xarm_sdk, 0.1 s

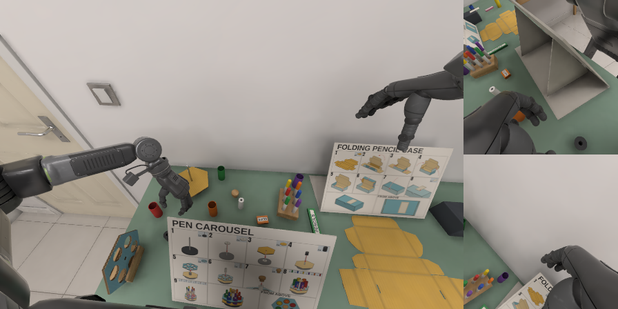R 405 -301 459, 0 0 -100, 97 26 0, 96, tips 15 -12 123, 21 106 124, 4 106 125, -13 107 122, -28 104 102. L 319 229 151, -25 25 -93, 12 97 22, 45, tips 15 -17 124, 24 -77 126, 7 -77 125, -10 -40 66, -21 -39 59. Base. Head 5 46. Camera 72 7 689, 69 6 -72, 9 -100 0
right.set_servo_cartesian([405.1, -300.7, 458.6, -179.9, 0.1, 105.1])
right.set_gripper_position(850)
right.move_thumb(15.0, -12.1, 123.1)
right.move_index(21.1, 105.7, 124.2)
right.move_middle(4.0, 106.3, 125.3)
right.move_ring(-12.5, 106.7, 121.6)
right.move_little(-28.2, 104.4, 102.2)
left.set_servo_cartesian([319.4, 229.3, 150.6, 166.5, -16.0, 176.4])
left.set_gripper_position(394)
left.move_thumb(15.0, -17.1, 124.4)
left.move_index(24.2, -76.6, 125.5)
left.move_middle(6.6, -76.6, 125.1)
left.move_ring(-9.7, -40.1, 66.0)
left.move_little(-21.1, -39.3, 59.4)
base.move(0.0, 0.0, 0.0)
head.move(5.0, 46.0)

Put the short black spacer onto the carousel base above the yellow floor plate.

right.set_servo_cartesian([404.3, -300.0, 459.3, -179.9, 0.2, 105.1])
right.move_thumb(14.9, -12.0, 123.1)
right.move_ring(-12.6, 106.7, 121.6)
left.set_servo_cartesian([279.2, 259.0, 115.6, 177.4, -24.8, 179.9])
left.set_gripper_position(395)
left.move_thumb(15.1, -17.1, 124.4)
left.move_index(24.1, -76.7, 125.6)
left.move_ring(-9.8, -40.0, 65.8)
left.move_little(-20.8, -39.3, 59.5)
base.move(-0.1, -0.1, 0.0)
